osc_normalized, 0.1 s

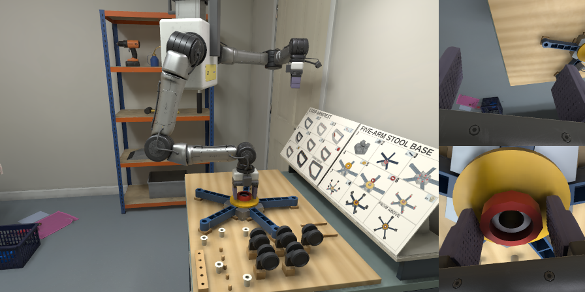R 288 -268 909, 0 0 -100, 95 30 0, 66. L 470 130 1311, 0 0 -100, 0 -100 0, 94. Base. Camera 383 -1243 1406, -19 94 -29, 98 20 1

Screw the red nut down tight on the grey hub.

[0.000, 0.002, 0.001, -0.002, -0.001, 0.353, -0.40, 0.000, 0.000, 0.000, 0.000, 0.000, 0.000, -1.00, 0.000, 0.000, 0.000]
